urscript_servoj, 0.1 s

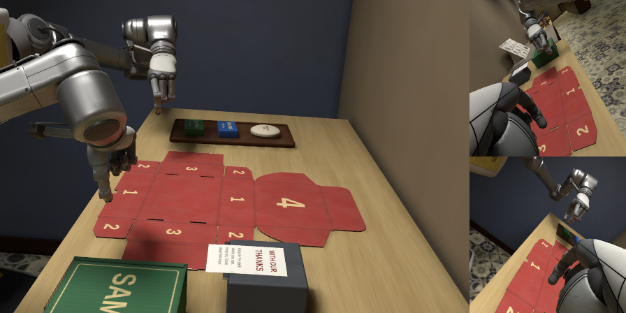R joints 59 61 -36 92 126 -87 -60, 605 -233 105, -6 20 -98, -26 94 21, 38, tips 13 13 129, 17 87 129, 7 47 80, -11 43 71. L joints 35 66 -15 139 88 -69 8, 497 189 122, 6 -16 -99, -46 87 -17, 37, tips 13 -14 128, 17 -87 128, 7 -47 80, -11 -44 72. Torso joints 546. Base. Camera 1029 -963 473, -25 90 -35, 96 29 6
servoj([1.0305, 1.0579, -0.6224, 1.6060, 2.1942, -1.5249, -1.0486]) # right
rq_move(162) # right
set_thumb([0.013, 0.013, 0.129]) # right
set_index([0.017, 0.087, 0.129]) # right
set_middle([0.007, 0.047, 0.080]) # right
set_ring([-0.011, 0.043, 0.071]) # right
servoj([0.6058, 1.1602, -0.2637, 2.4305, 1.5373, -1.1989, 0.1380]) # left
rq_move(164) # left
set_thumb([0.013, -0.014, 0.128]) # left
set_index([0.017, -0.087, 0.128]) # left
set_middle([0.007, -0.047, 0.080]) # left
set_ring([-0.011, -0.044, 0.072]) # left
set_torso([0.546])
set_base([0.000, 0.000, 0.0000])

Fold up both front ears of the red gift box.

servoj([1.0243, 1.0639, -0.6426, 1.6095, 2.1962, -1.5070, -1.0661]) # right
rq_move(174) # right
set_thumb([0.014, 0.017, 0.124]) # right
set_index([0.016, 0.083, 0.124]) # right
set_ring([-0.011, 0.044, 0.071]) # right
servoj([0.6587, 1.0568, -0.3642, 2.3939, 1.5149, -1.1930, 0.0382]) # left
rq_move(183) # left
set_thumb([0.013, -0.021, 0.127]) # left
set_index([0.017, -0.081, 0.127]) # left
set_ring([-0.011, -0.044, 0.070]) # left
